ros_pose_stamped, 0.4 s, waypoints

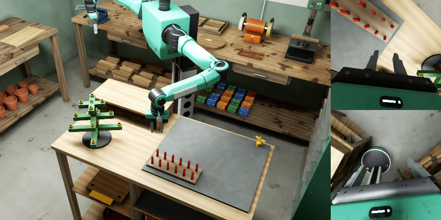R 461 -278 369, 0 0 -100, 0 -100 0, 110. L 397 700 214, 0 0 -100, 89 -46 1, 38. Base. Camera 881 1820 1319, -33 -71 -62, -91 41 2
right_pose: {position: {x: 0.4610, y: -0.2785, z: 0.3686}, orientation: {x: 1.000, y: 0.000, z: -0.001, w: 0.000}}
right_gripper: {position: 0.1100}
left_pose: {position: {x: 0.3973, y: 0.7000, z: 0.2144}, orientation: {x: 0.854, y: 0.521, z: 0.001, w: 0.003}}
left_gripper: {position: 0.0376}
base: {forward: 0.0000, left: 0.0000, turn_left: 0.000}

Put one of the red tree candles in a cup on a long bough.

right_pose: {position: {x: 0.4615, y: -0.2786, z: 0.3684}, orientation: {x: 1.000, y: 0.000, z: -0.001, w: 0.001}}
left_pose: {position: {x: 0.3955, y: 0.7017, z: 0.1013}, orientation: {x: 0.854, y: 0.521, z: 0.001, w: 0.003}}
left_gripper: {position: 0.0280}
